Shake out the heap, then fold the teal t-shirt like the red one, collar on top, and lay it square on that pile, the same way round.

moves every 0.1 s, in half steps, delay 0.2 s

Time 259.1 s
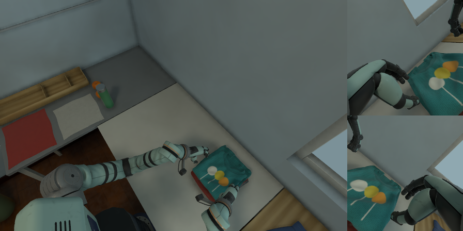C556 R548705291507596527579478557040t513513604i518566605m503565605e533693195 L525705327528596495415522452040t513487605i518435605m504434605e436717323

R498498500
L498496500
hold
hold
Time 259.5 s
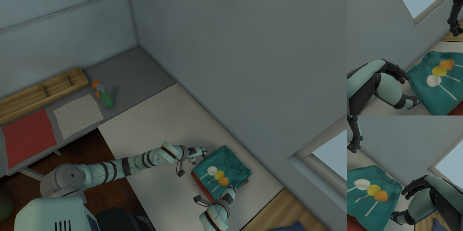C556 R548705291507596526579479558040t513513604i518566605m503565605e533693195 L525706327526596495415521452040t513487605i518435605m504434605e437716323

hold
R498498501
hold
hold
hold
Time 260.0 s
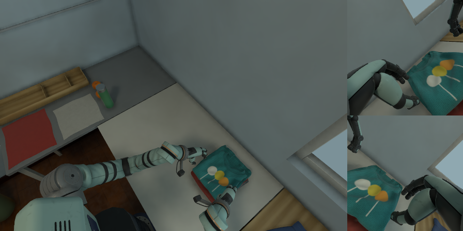C556 R548706291507596526579479558040t513513604i518566605m503565605e533693195 L525706327526596495415521452040t513487605i518435605m504434605e437716323

R497506503499500504500 L503508495498500501500
R498518508498498508500 L508518492493500502500
R498522510500498510500 L511520490491502504500
R498520510500500508500 L511520490491502504500
R498518510500500508500 L509520490493500504500
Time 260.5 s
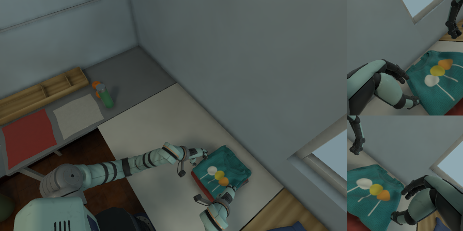C556 R547708292504597526579481558040t513513604i518566605m503565605e532694196 L526708326525596492414519452040t513487605i518435605m504434605e437717322

R498520510500500508500 L509520490493500504500
R498520510500500508500 L511520490493500504500e503496505
R500520510500498508500 L510520492491502502500e502494511
R500520510500498508500 L510520492491502502500e502496507
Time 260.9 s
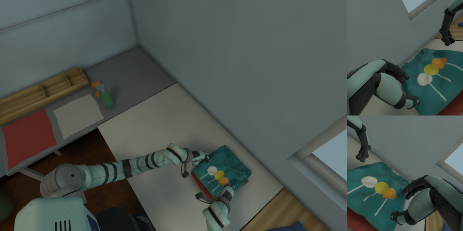C556 R547714294496597526580488558040t513513604i518566605m503565605e531696198 L529714324521597485413512451040t513487605i518435605m504434605e438717321

R498520510500500508500 L508520492493500504500
R496520507501500506500 L506520493495500503500
R497522503499500504500 L505522495496500501500
R500522502500500502500 L501524496
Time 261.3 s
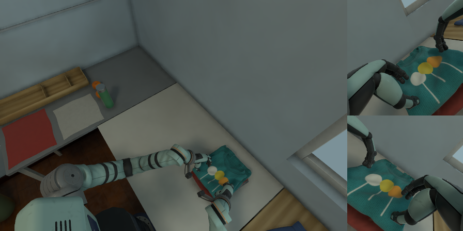C556 R547719297489596525580493559040t513513604i518566605m503565605e530697199 L531719322518596479413506451040t513487605i518435605m504434605e438716321

R498524500 L499524498
R498526500 L498524500
R498524500 L498524500
R498522500 L498524500
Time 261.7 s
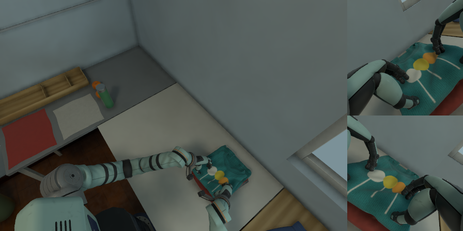C556 R547725297488596525580495559040t513513604i518566605m503565605e528700199 L532725321518596478413505451040t513487605i518435605m504434605e436718320

R498522500 L498522500
R498514500 L498514500
R499508498t499500500 Lt499500500
hold
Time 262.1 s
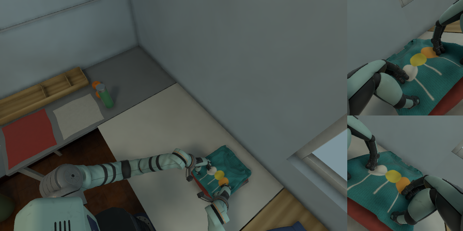C556 R547729297488596525580494559040t513513604i518566605m503565605e527701199 L531729321519596478413506451039t513486604i518435605m504434605e435719320

hold
Rt499499501
R500504500 L500508500t498501500
R500492500t498499501m500499501 L500496500
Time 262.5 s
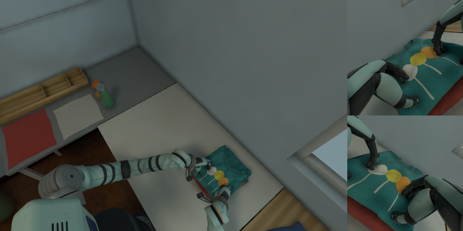C556 R547730297489596525580494559040t513514604i518566605m504566605e527701199 L531729321518596478413505451039t514486604i518435605m504434605e435718320

R500478500i499499500 L500482500m499501501
R500468500 L500470498
R497460497 L497462497
R493460494500500498500t501500499 L492460498502500499500
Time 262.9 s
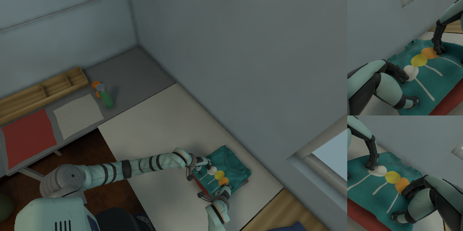C556 R547726297488596525581495559040t512513605i517565605m504565606e528700199 L532726322518596478413505451040t512487604i518435605m503435606e437718320

R494462490501500496500i501501500 L490462500505500497500t501500500
R495466486501500494500 L488464499505500497500m501500499
R495468485501500494500e509486488 L485468501505500497500
R495468485502500492500 L484468500505500495500
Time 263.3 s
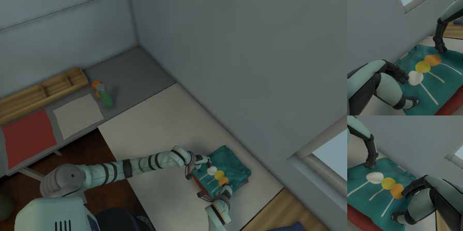C556 R547718296491596526580492559040t513513604i518565605m504565606e530698198 L530718322520596480413508451039t512487604i518435605m503435606e438717321

R495470485502500492500 L484470500505500495500
R496480489 L490480500505500497500
hold
hold
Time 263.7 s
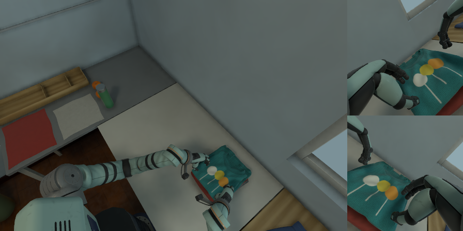C556 R546713293495596527580487559040t513513604i518566605m504565606e531696195 L528713322523596484413512452039t513487604i518435605m504435605e437717321

hold
hold
hold
R501480480497502495500t500495500i500505500m500506499 L486480505504498499500t500506500i500494500m500494500
R505462460496504491500t500489500i500511500m500512499 L475464510508498500500t500511500i500488500m500488500
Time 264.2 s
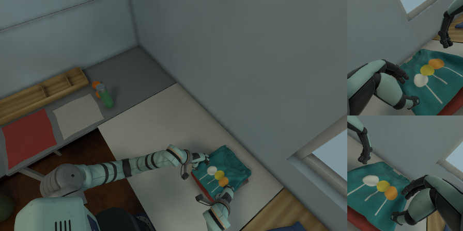C556 R546713293495596527580488559040t513513604i518566605m504565606e531696195 L528713322522596484413512452039t513487604i518435605m504435605e437717321

R507456454498506491500t500484500i500515500m500516500 L471456511510496500500t500516500i500484500m500484500
R509460453498506491500t500482499i500514500m500518500 L470458513509496498500t500518499i500485500m500482500
R510468449496504491500t500486499i500511500m500514500 L467468519509498498500t500514499i500490500m500486500
R513476446498504493500i500508499 L461476524506498499500i500493499
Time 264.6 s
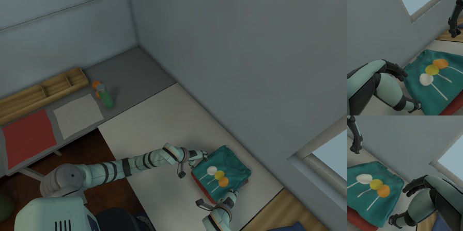C556 R548706285502597525581484556066t513500604i518579606m504579605e533692189 L523706324523597491415516451066t513500605i518421605m504421605e437716322

R514482444497504495500 L460480528506498501500
R514484442497502495500 L460484529506498501500
R514486442497502495500 L458486529506496499500
R514484442499502496500 L458486529504496499500
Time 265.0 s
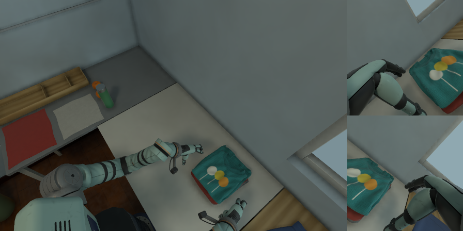C556 R552701272508597523582481554081t513490603i518589604m503589605e534689177 L515701330524597496415519450081t513510603i518412605m504411605e433717325

R512484441499502496500 L459486527504498499500
R512486441497504495500 L458486529506498499500
R514486442497504495500 L458486529
R514486442497502495500 L458488529504498501500
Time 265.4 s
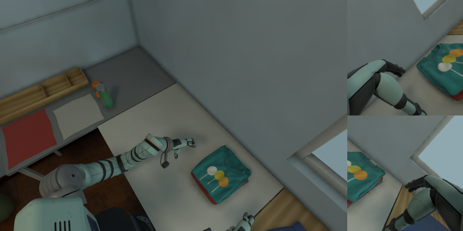C556 R555699259511597523582478553081t513490603i518589604m503590605e532685164 L506699337525597500417522449081t513511603i518411604m504410605e427718328

R514486442497502495500 L460486529506496501500
R513488446 L462486528506496499500
R506492466499502498500 L475492517
hold
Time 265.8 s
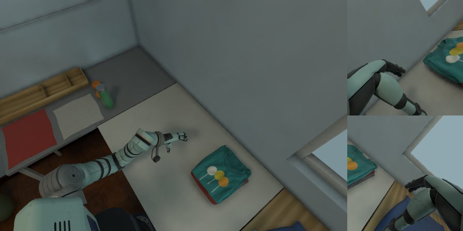C556 R559696246515597521582476552081t513490603i518589604m503590605e528679152 L497696344525597504418524448081t513511603i518411604m504410605e422718331

hold
hold
hold
hold
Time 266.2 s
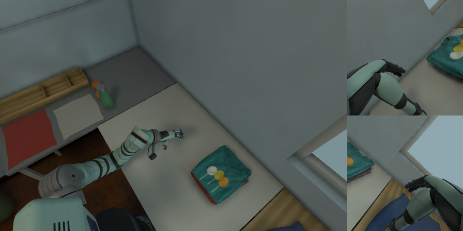C556 R559696244516597520582476552081t513490603i518589604m503590605e527679151 L496696345525597505418524448081t513511603i518411604m504410605e421718331

L496496499
R498496500
hold
hold
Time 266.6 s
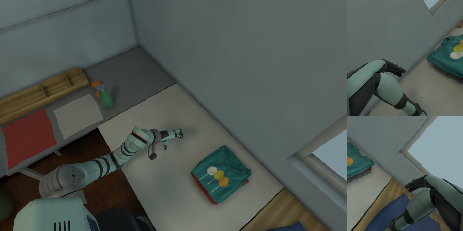C556 R559696244516597520582476552081t513490603i518589604m503590605e527679151 L495696345525597505418524448081t513511603i518411604m504410605e421718331

hold
hold
hold
hold
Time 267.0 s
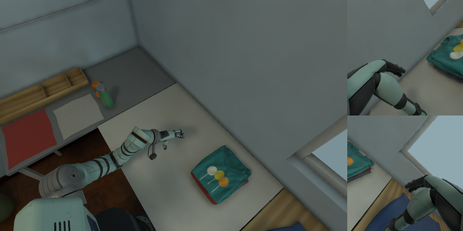C556 R559696244516597520582476552081t513490603i518589604m503590605e527679151 L496696345525597505418524448081t513511603i518411604m504410605e421718331

hold
hold
hold
hold
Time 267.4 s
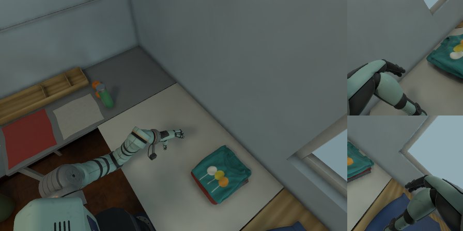C556 R559696244516597520582476552081t513490603i518589604m503590605e527679151 L495696345525597505418524448081t513511603i518411604m504410605e421718331

done
